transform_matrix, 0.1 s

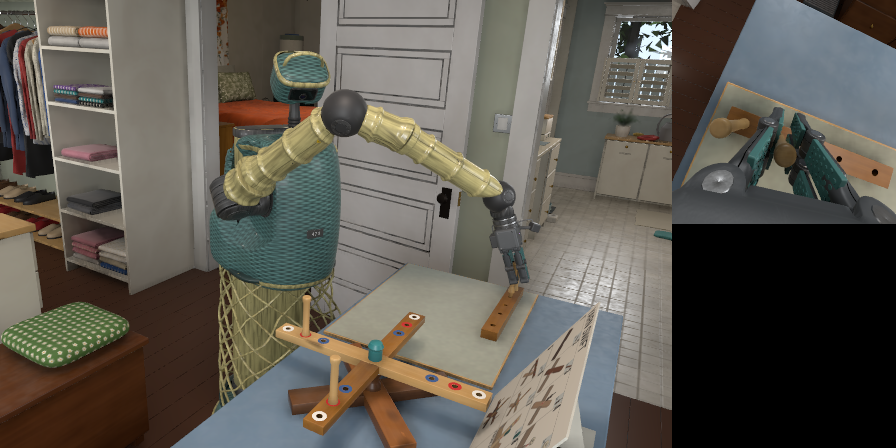R 711 345 102, 30 19 -93, 54 -84 0, 13. Base. Camera 1556 -834 669, -79 53 -31, 54 84 5
matrix: 0.784 0.542 0.301 0.711 0.506 -0.840 0.195 0.345 0.359 0.000 -0.933 0.102; gripper: 0.013
base: 0.000 0.000 0.000

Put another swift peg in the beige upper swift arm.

matrix: 0.784 0.543 0.300 0.713 0.507 -0.840 0.195 0.340 0.358 -0.001 -0.934 0.142; gripper: 0.000
